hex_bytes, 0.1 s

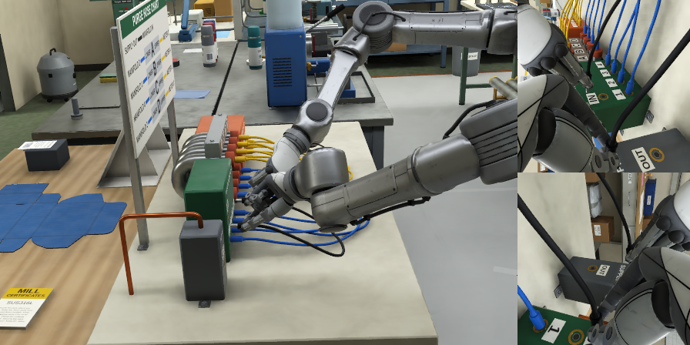R -49 577 1295, -78 62 5, -3 4 -100, 2, tips 16 37 135, 17 62 136, 7 49 68, -11 47 60. L -53 567 1151, -78 62 -1, -2 -4 -100, 2, tips 16 -38 134, 17 -63 135, 7 -49 67, -11 -47 60. Base. Camera 724, -2 37 93, 100 5 0

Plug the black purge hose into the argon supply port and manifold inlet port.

800800800800800800FFF7F3801800800800800800800800800800800800800800800800800FFF800800800800800800800800800800800800800800800
